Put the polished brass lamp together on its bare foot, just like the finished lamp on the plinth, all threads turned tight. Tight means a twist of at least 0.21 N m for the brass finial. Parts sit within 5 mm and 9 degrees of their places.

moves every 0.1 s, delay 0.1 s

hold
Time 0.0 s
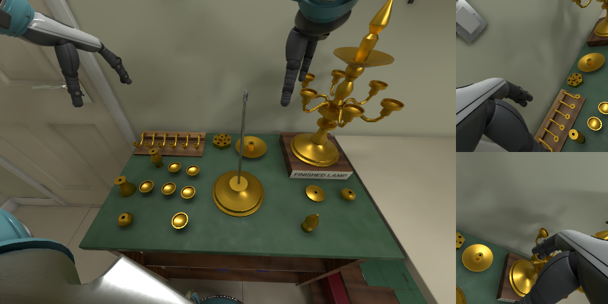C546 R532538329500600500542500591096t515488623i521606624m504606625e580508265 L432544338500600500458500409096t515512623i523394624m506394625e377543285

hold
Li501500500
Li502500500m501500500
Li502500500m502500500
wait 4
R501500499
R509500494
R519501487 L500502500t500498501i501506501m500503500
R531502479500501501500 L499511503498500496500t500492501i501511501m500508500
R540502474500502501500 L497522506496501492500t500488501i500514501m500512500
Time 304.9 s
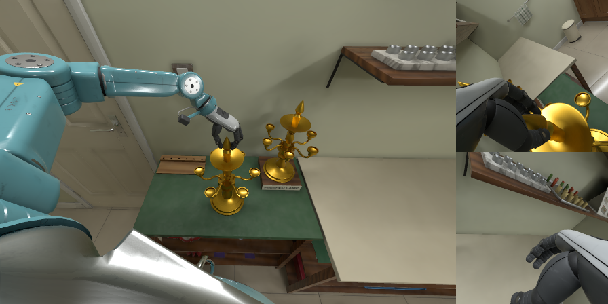C546 R623551293492599510576500565053t515513624i524580625m506580625e632541214 L500601354500600500401500514023t520472624i524434626m506435624e417538326

L501500500500520500500t491468487
L500500500500511500500
hold
hold
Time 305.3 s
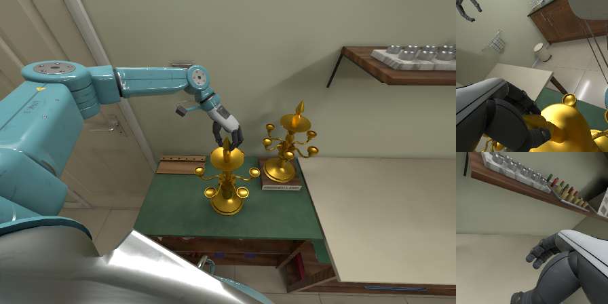C546 R623551293492599510576500565053t515513624i524580625m506580625e632541214 L500601354500600500409501542022t521472624i523434625m505435624e422541328

L500500501500509500500t489468486
L500500501500517500500
L501500501500514500500
hold
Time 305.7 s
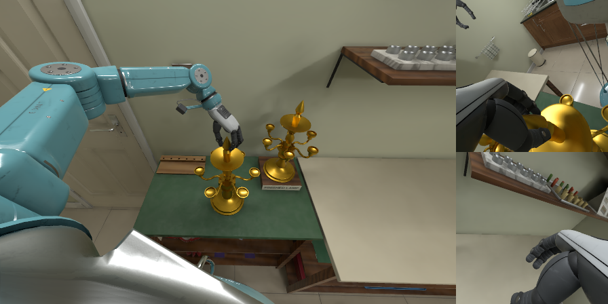C546 R623551293492599510576500565053t515513624i524580625m506580625e632541214 L500601354501600500415501552022t521472624i523434625m505436624e425542329

Lt489468486i498518494m501513495
hold
hold
L501501500501510501500t487468486m500513495
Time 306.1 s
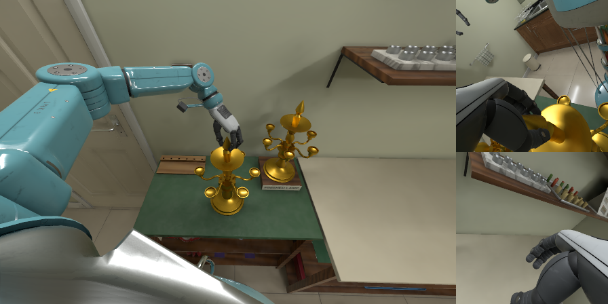C546 R623551293492599510576500565053t515513624i524580625m506580625e632541214 L500601354500600499417501556022t520472624i524435625m506435624e426542329

L500501500501518500500
L500501500500515500500
hold
hold
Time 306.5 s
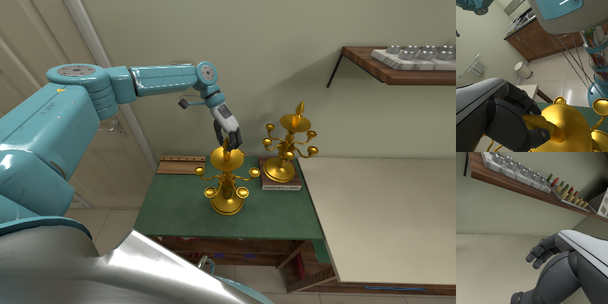C546 R623551293492599510576500565053t515513624i524580625m506580625e632541214 L500601354501600500426500567022t520472624i524435625m506435625e430543330

Lt492475491i498513496m500510497
Lt496492498i499503499m500504499
L502501502t501501500i500498500m500501500
Lt501501500i500497500m500499500
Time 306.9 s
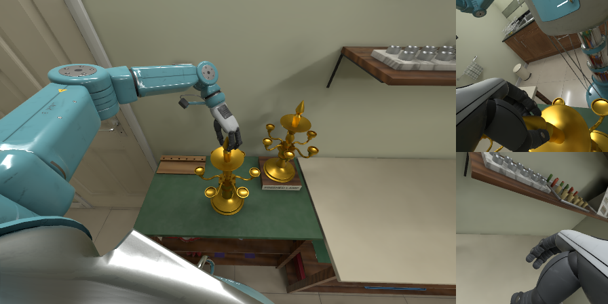C546 R623551293492599510576500565053t515513624i524580625m506580625e632541214 L500601354501600500427501568023t519473624i524436625m505434625e430543330

Lt500501500i500497500m500498500
Lt499502500i500497500m500498500
Lt498505500i500495500m500494500
Lt496512500i499489500m500489500
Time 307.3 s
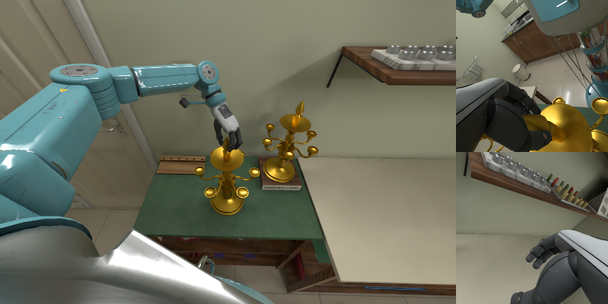C546 R623551293492599510576500565053t515513624i524580625m506580625e632541214 L500601354500600500428500569028t520475624i525431625m505432625e431543330

Lt496512500i499489500m501489500
Lt497508500
Lt498502500i500497500
Lt499500500
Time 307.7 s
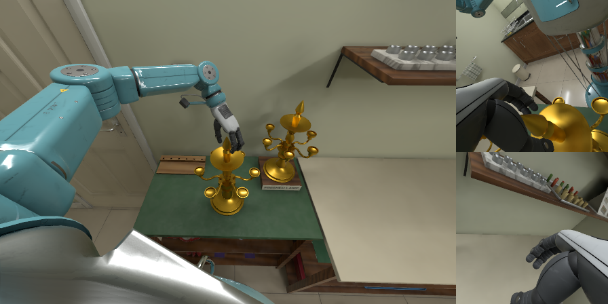C546 R623551293492599510576500565053t515513624i524580625m506580625e632541214 L500601354500600500428500569051t516487624i524420625m506421625e431543330

L500499500
L500491500e501492501
L500480500
L500470500
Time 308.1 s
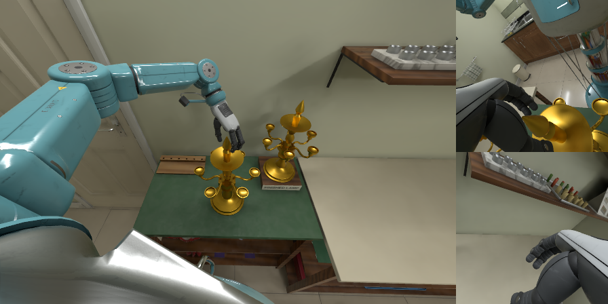C546 R623551293492599510576500565053t515513624i524580625m506580625e632541214 L500599354500600500428500569052t516487624i524419625m506420625e431541330

L500465499
L499471498
L498480494500499501500t500503500i500497500m500497500
L495485484499498501500t500508500i500492500m500491500
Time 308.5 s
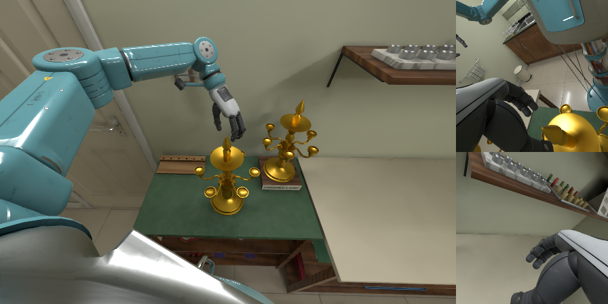C546 R623551293492599510576500565053t515513624i524580625m506580625e632541214 L500586353500600500428500569052t516487624i524419625m506420625e430536330

L491486473499497501500t500513500i500487500m500486500e475489491
L487485463499496500500t500516500i500486500m500484500
L486485457499495500500i500489500
L486488456499494501500
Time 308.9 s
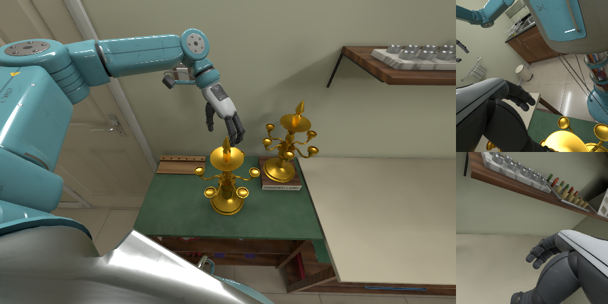C546 R623551293491599510576500565053t515513624i524580625m506580625e632541214 L496580341499600500424500565083t515502625i524405626m507404625e421532327

L487491458499493501500
L490493466499495500500
L493496475499497500500e484497490
L497498487499498500500
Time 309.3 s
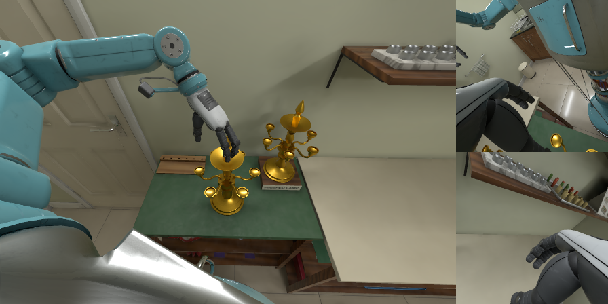C546 R623551293491599510576500565053t515513624i524580625m506580625e632541214 L491577325499600499419499559090t515506624i524401626m507401625e408532320

hold
L500500500
hold
hold
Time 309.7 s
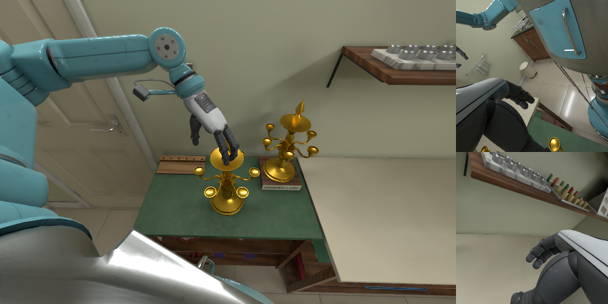C546 R623551293492599510576500565053t515513624i524580625m506580625e632541214 L491576323498600499418499558090t515506624i524401626m507401625e406531319

hold
hold
hold
hold
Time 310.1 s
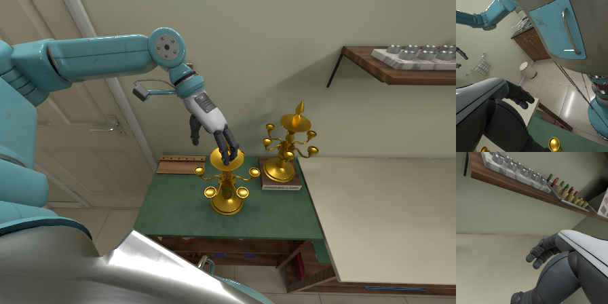C546 R623551293492599510576500565053t515513624i524580625m506580625e632541214 L491576323498600499418500558090t515506624i524401626m507401625e406531319

hold
hold
hold
hold
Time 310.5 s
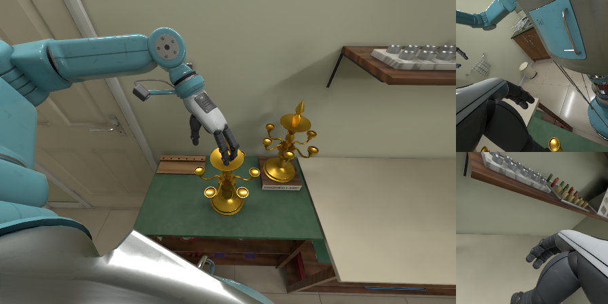C546 R623551293492599510576500565053t515513624i524580625m506580625e632541214 L491576323498600499418500558090t515506624i524401626m507401625e406531319

done
